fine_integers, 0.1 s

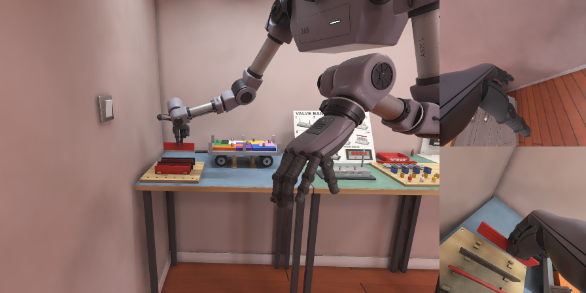R 371 -643 104, 0 0 -100, -41 -91 0, 0, tips 15 40 124, 21 54 125, 5 54 125, -12 43 56, -28 40 51. L 340 301 222, -1 9 -100, -100 4 2, 96, tips 15 12 123, 26 -105 124, 5 -106 125, -16 -106 122, -40 -102 103. Base. Camera 636 643 415, -35 -91 -24, -93 36 0
37099,-64345,10369,30729,-6511,-22,0,1490,3988,12420,2107,5437,12503,500,5396,12512,-1176,4271,5578,-2767,3981,5111,33996,30096,22222,-21340,22286,1166,9600,1502,1199,12308,2592,-10543,12444,500,-10619,12530,-1612,-10634,12168,-3972,-10202,10318,0,0,0

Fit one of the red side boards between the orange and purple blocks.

37099,-64344,11169,30731,-6514,-23,0,1619,5215,12005,2010,4784,12244,500,4863,12232,-1166,4277,5566,-2746,3991,5100,34001,30083,22222,-21340,22286,1163,9600,1500,1194,12310,2592,-10540,12445,500,-10616,12531,-1612,-10633,12168,-3972,-10201,10319,-10,-5,-2
